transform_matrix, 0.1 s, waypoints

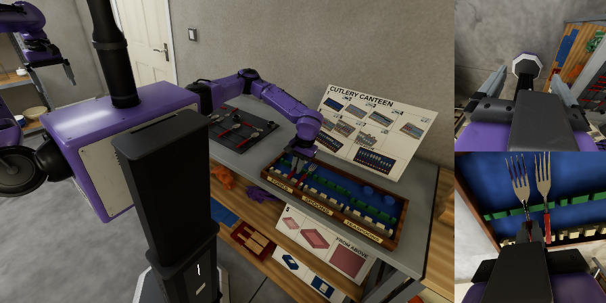R -243 -471 915, 0 0 -100, -100 0 0, 11. L 523 39 1182, 0 0 -100, 0 -100 0, 94. Base. Camera -465 210 1486, 52 -60 -60, -74 -67 3
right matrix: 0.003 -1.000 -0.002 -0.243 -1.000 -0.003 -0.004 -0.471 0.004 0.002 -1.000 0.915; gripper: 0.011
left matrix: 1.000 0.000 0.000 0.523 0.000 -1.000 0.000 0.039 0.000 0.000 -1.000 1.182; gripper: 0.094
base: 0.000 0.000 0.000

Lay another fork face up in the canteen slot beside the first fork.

right matrix: 0.014 -1.000 -0.001 -0.243 -1.000 -0.014 0.003 -0.471 -0.003 0.001 -1.000 0.902; gripper: 0.000
left matrix: 1.000 0.000 0.000 0.522 0.000 -1.000 0.000 0.039 0.000 0.000 -1.000 1.182
base: -0.001 0.000 -0.001
